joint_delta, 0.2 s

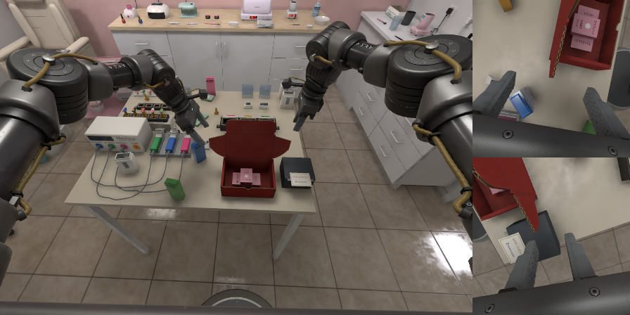R joints 96 11 -115 43 -71 27 -134, 690 -207 248, 2 13 -99, 99 -16 0, 35. L joints 93 15 -118 55 -48 36 -129, 673 133 211, -1 -44 -90, -100 2 0, 86. Torso joints 892. Base. Camera 128 0 742, 63 1 -78, 2 -100 0

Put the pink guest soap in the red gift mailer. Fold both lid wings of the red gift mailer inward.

R495490493549500466491500 L499499500498502499501500 B500500500
